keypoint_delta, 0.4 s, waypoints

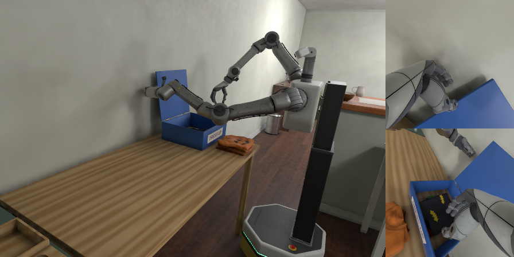R 214 362 1783, 10 99 0, -99 10 -12, 38, tips 14 24 134, 24 78 135, 6 78 135, -11 78 131. L -233 289 1691, 8 8 99, 99 -16 -6, 44, tips 14 -21 134, 25 -81 136, 6 -81 135, -11 -81 131. Base. Camera 1426, 2 31 95, 100 -7 0

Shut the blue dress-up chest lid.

R500500500t500500500i500501500m500501500 L528500558496502500505502499t500500500i500500500m500501501r500500500 B500500500
